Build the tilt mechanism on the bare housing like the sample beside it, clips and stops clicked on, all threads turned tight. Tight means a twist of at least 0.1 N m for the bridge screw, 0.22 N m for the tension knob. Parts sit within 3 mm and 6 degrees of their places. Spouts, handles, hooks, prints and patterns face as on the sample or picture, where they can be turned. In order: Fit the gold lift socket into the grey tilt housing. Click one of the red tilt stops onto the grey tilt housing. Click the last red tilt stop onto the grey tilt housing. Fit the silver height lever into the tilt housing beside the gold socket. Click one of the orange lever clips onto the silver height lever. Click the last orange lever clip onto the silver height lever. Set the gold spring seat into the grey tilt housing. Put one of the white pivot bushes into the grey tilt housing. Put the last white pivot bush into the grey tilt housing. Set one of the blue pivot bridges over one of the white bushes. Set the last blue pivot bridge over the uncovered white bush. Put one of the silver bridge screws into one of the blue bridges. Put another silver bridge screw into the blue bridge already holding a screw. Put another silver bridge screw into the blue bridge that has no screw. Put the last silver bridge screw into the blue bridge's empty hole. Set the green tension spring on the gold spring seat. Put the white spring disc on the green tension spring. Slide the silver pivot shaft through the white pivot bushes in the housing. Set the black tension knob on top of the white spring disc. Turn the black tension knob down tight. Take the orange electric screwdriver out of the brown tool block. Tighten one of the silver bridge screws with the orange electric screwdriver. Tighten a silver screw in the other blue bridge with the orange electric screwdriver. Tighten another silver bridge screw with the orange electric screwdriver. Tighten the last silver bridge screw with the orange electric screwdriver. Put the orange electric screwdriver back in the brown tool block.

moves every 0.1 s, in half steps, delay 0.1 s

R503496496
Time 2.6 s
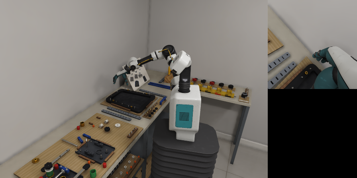C525 R473676662500600500402500521096t515488623i521606624m504606625r487607622l472604602e568599632

B501503502
B503512509
B505525518
B508538527
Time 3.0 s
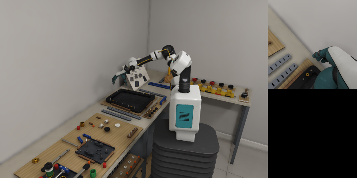C525 R470676659500600499402500520096t515488623i521606624m504606625r487607622l472604602e566598630

B510548534
B512556540
B512561544
B512565547
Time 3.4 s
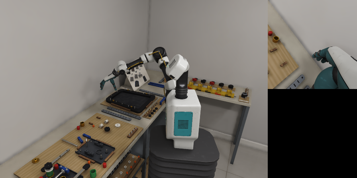C525 R447676625500600500400500509096t515488623i521606624m504606625r487607622l472604602e548598610

B512564547
B512562545
B511557541
B510549536
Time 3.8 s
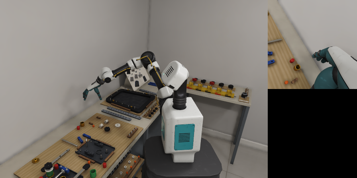C525 R424676581500600500400500496096t515488623i521606624m504606625r487607622l472604602e526598580

B508540529
B506528521
B503516512
hold
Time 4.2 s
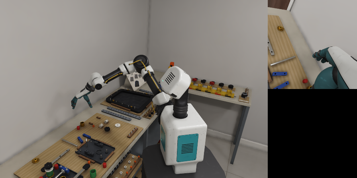C525 R413676554500600500401500488096t515488623i521606624m504606625r487607622l472604602e514599559

hold
hold
hold
hold
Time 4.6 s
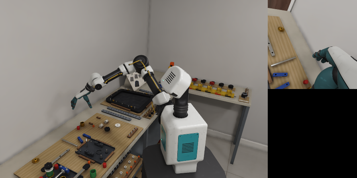C525 R413676555500600499401500488096t515488623i521606624m504606625r487607622l472604602e513599558

hold
hold
hold
hold
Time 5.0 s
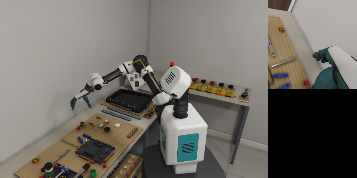C525 R413676554500600500401500488096t515488623i521606624m504606625r487607622l472604602e513598557

hold
hold
hold
R504496499
R507496505
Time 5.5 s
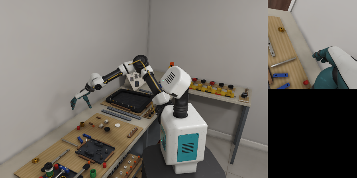C525 R413676554500600500401500488096t515488623i521606624m504606625r487607622l472604602e513598557

R510494514
R510494520502502502500
R511494527
R514494531502502502500
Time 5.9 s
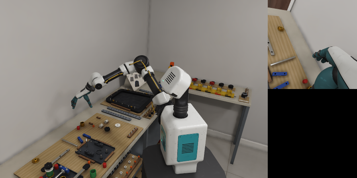C525 R414676556500600500401500488096t515488623i521606624m504606625r487607622l472604602e515600559

R517496538502502502500
R518498542502502502500
R520502545502504502500
R520504547504504503500
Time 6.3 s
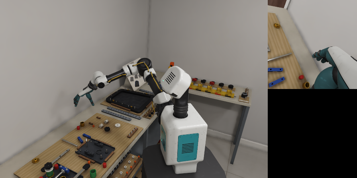C525 R416675563498600501401498489096t515488623i521606624m504606625r487607622l472604602e520607566

R522508547504504503500
R520512547504504503500
R518518546502506502500
R516524544504508503500
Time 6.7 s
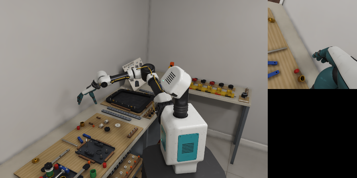C525 R419677574496600502400497492096t515488623i521606624m504606625r487607622l472604602e526619574

R515528540504508503500
R510532531502508502500
R508536524502508500500e504602509
R503538517502508500500e498604500
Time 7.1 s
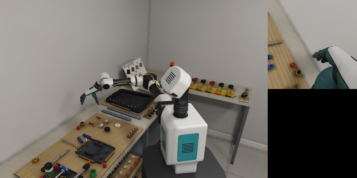C525 R422683582495600504400495497096t515488623i521606624m504606625r487607622l472604602e529638579

R498540508502510500500e487612491
R492540498500510500500
R488540490500510500500
R483538481500510500500
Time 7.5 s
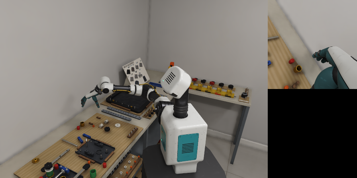C525 R421691584495600504400495504096t515488623i521606624m504606625r487607622l472604602e527658578

R481534474500510500500
R478530465498508500500
R476524457498508498500
R477518453498508498500
